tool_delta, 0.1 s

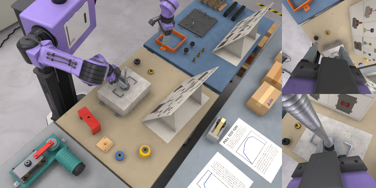R 0 1144 853, 68 74 -3, -4 0 -100, 32. L 199 954 1037, 0 100 0, 28 0 -96, 70. Base. Camera 1237, 7 82 56, 100 -8 0

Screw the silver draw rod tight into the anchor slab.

R501499500482501520469 L500500500
